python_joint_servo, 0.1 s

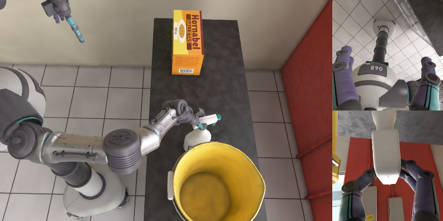R joints 111 56 43 78 -112 -41 -21, 466 -407 263, 55 -32 -77, 49 87 0, 18, tips 0 -14 95, 8 15 97, -8 15 96. L joints 148 -11 68 45 153 110 -34, 274 -46 565, 0 0 -100, 0 -100 0, 83, tips 0 50 96, 8 -49 97, -8 -49 97. Torso joints 669. Camera 100 -574 1077, 33 31 -89, 72 -70 2
right.servo_j([1.931, 0.969, 0.744, 1.353, -1.953, -0.707, -0.370])
right.gripper.move(0.018)
right.move_thumb(0.000, -0.014, 0.095)
right.move_index(0.008, 0.015, 0.097)
right.move_middle(-0.008, 0.015, 0.096)
left.servo_j([2.583, -0.192, 1.185, 0.791, 2.667, 1.914, -0.593])
left.gripper.move(0.083)
left.move_thumb(0.000, 0.050, 0.096)
left.move_index(0.008, -0.049, 0.097)
left.move_middle(-0.008, -0.049, 0.097)
torso.move(0.669)

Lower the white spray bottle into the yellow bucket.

right.servo_j([2.037, 0.994, 0.741, 1.400, -1.907, -0.779, -0.433])
right.gripper.move(0.003)
right.move_thumb(0.000, 0.013, 0.078)
right.move_index(0.008, -0.008, 0.086)
right.move_middle(-0.008, -0.008, 0.086)
left.servo_j([2.587, -0.185, 1.186, 0.804, 2.669, 1.908, -0.589])
